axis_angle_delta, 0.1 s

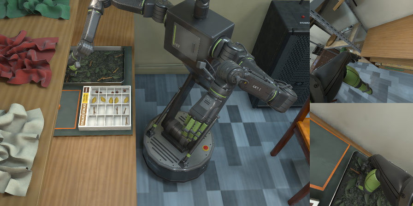R 514 -433 46, 2 -2 -100, 69 -72 3, 6, tips 17 32 106, 18 63 108, 7 44 74, -10 40 66, -21 39 59. L 463 375 385, 0 0 -100, -100 0 0, 96, tips 15 12 123, 21 -106 124, 4 -106 125, -13 -107 122, -28 -104 102. Base. Camera 1019 697 1231, -47 -44 -77, -72 69 5

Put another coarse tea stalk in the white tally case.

right position: 0.5 0.3 -0.5; rotation: 0.00 0.02 -1.00 2.5; gripper: 0.7; thumb: 0.0 0.0 0.0; index: 0.0 -0.1 0.0; middle: 0.0 0.0 -0.1; ring: 0.0 0.0 0.0; little: 0.0 0.0 -0.1
left position: 0.0 0.0 0.0; rotation: 0.32 0.95 0.00 0.1
base: 0.0 0.0 0.0
